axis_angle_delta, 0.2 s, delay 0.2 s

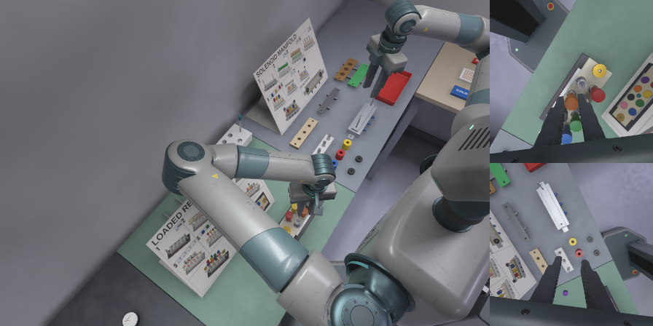R 403 -429 322, 0 0 -100, -89 45 0, 36. L 318 -21 131, 0 0 -100, 63 77 0, 24. Base. Camera 153 405 1095, 38 -37 -85, -71 -70 -1

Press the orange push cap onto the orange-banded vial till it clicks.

right position: 0.0 0.0 0.0; rotation: 0.58 -0.81 -0.13 0.1
left position: 0.0 0.0 -0.8; rotation: -0.80 0.50 -0.32 0.1; gripper: 0.0
base: 0.0 0.0 0.0
